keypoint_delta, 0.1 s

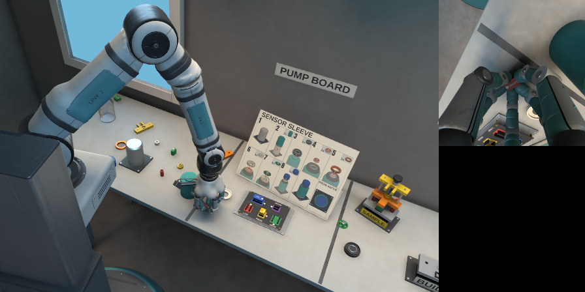R 21 972 781, 0 100 0, 70 0 71, 10, tips 0 -14 146, 17 -4 146, 6 11 146, -7 11 145, -16 -4 147. Base. Camera 1754, 4 67 74, 100 -6 0

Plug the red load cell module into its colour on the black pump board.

R500491500497501497503501503t500524484i466510475m483473476r517474476l534509474 B500500500
